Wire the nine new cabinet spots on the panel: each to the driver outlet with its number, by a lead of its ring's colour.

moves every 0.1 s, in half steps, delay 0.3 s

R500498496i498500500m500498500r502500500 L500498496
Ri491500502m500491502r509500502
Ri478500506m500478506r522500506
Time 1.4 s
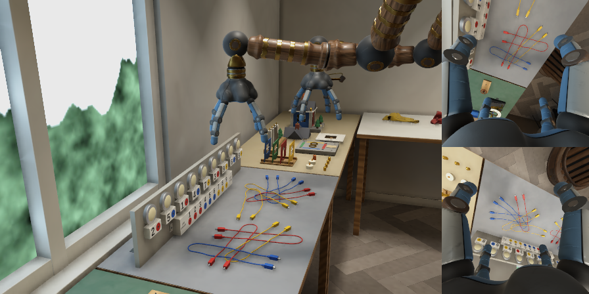C517 R599597686500600500433500426195t500390679i609500679m500609679r391500679e693533641 L511588577500600500567500574195t500610679i610500679m500390679r390500679e614525560

Ri478500505m500478505r522500505
Ri478500504m500478504r522500504
Ri478500502m500478502r522500502
Ri478500501m500478501r522500501
Ri478500500m500478500r522500500
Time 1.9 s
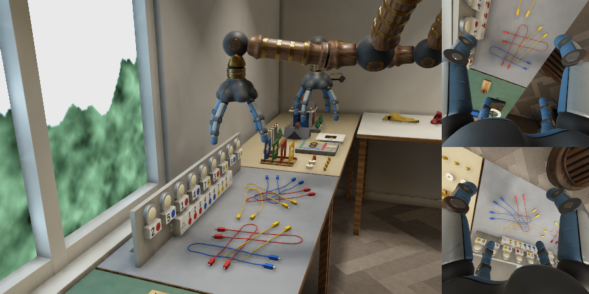C517 R599597686500600500433500426182t500390679i591500684m500591684r409500684e693533641 L511588577500600500567500574195t500610679i610500679m500390679r390500679e614525560

Ri478500498m500478498r522500498
Ri480500498m500478497r520500498
Ri482500498m500479496r518500498
Ri485500498m500479494r515500498
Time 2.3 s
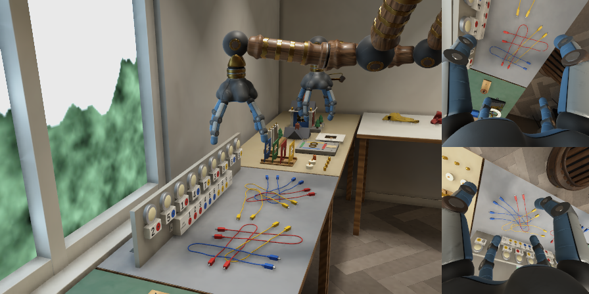C517 R599597686500600500433500426155t500390679i565500686m500565686r435500686e693533641 L511588577500600500567500574195t500610679i610500679m500390679r390500679e614525560

Ri485500497m500480493r515500497
Ri485500497m500480492r515500497
Ri486500497m500481491r514500497
Ri489500498m500482490r511500498
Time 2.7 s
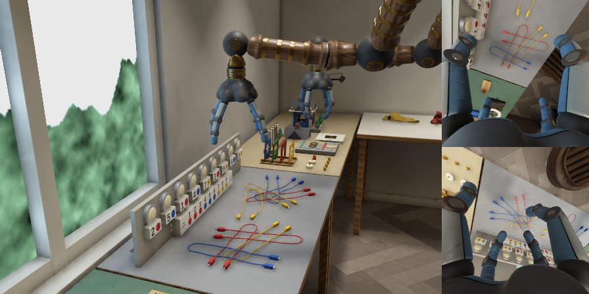C517 R599597686500600500433500426133t500390679i545500684m500542682r455500684e693533641 L511588577500600500567500574195t500610679i610500679m500390679r390500679e614525560

R500496494i493500498m500483489r507500498
Rm500484488
R502496494m500484487
Rm500485486
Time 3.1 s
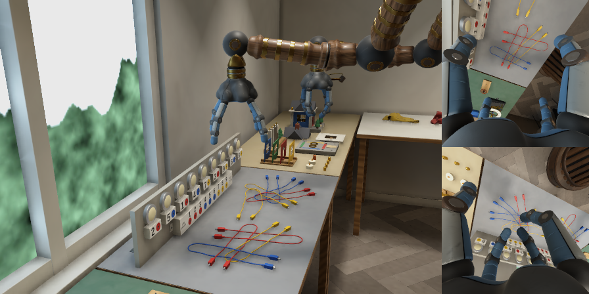C517 R599597686500600500433500426105t500390679i526500680m500515670r474500680e693533641 L511588577500600500567500574195t500610679i610500679m500390679r390500679e614525560

Rm500486486
R500498498t500507501m500487485
Rt500528505m500489484
Rt500540506m500490484
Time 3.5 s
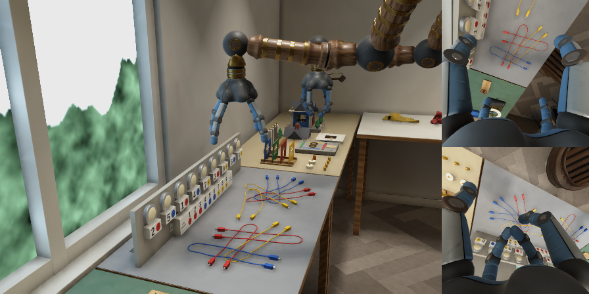C517 R599597686500600500433500426086t500390679i523500679m500495655r477500679e694533640 L511588577500600500567500574195t500610679i610500679m500390679r390500679e614525560

Rt500531505m500491483
Rt500538498m500492484
Rt500537495m500495487
Rt500534494m500498490
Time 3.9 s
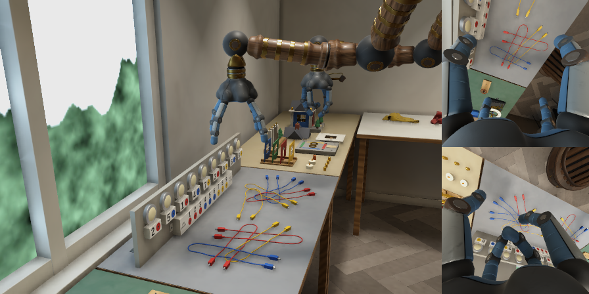C517 R599597686500600500433500426054t500408683i523500679m500482639r477500679e693533641 L511588577500600500567500574195t500610679i610500679m500390679r390500679e614525560

Rt500528493m500500492
Rt500525492
Rt500525491
Rt500523489
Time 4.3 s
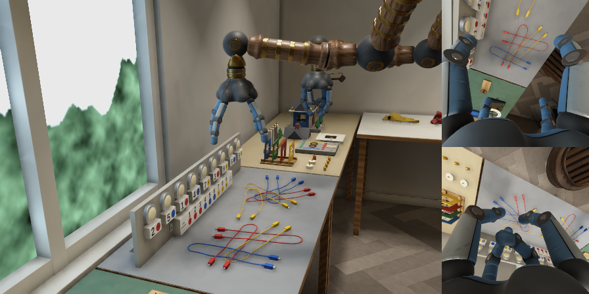C517 R599597686500600500433500426000t500457682i523500679m500473620r477500679e693533641 L511588577500600500567500574195t500610679i610500679m500390679r390500679e614525560

Rt500522488
Rt500521486
Rt500520485 B500500501
Rt500514488 B502498509
